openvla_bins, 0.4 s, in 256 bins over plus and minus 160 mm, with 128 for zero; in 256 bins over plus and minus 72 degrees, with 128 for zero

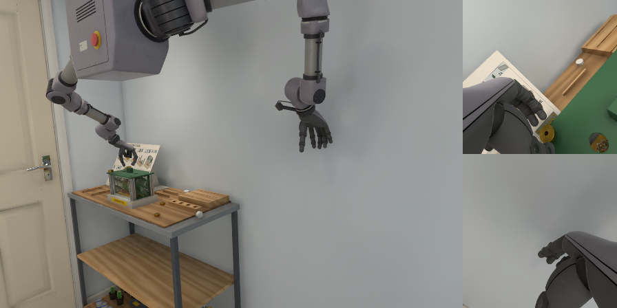R 279 -25 1043, 4 99 14, 66 -13 74, 96, tips 15 -12 123, 26 105 124, 5 106 125, -16 106 122, -40 102 103. L -568 53 1611, 3 99 13, -82 10 -56, 33, tips 15 -23 124, 23 -71 125, 5 -71 126, -11 -40 61, -27 -39 54. Base. Camera 453, -4 -99 -14

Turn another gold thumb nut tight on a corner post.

128 128 128 128 128 128 255 128 128 128 128 128 128 128 128 128 128 128 128 128 128 128 129 127 128 126 88 122 87 128 128 128 128 128 128 128 128 128 128 128 129 128 129 132 128 128 128
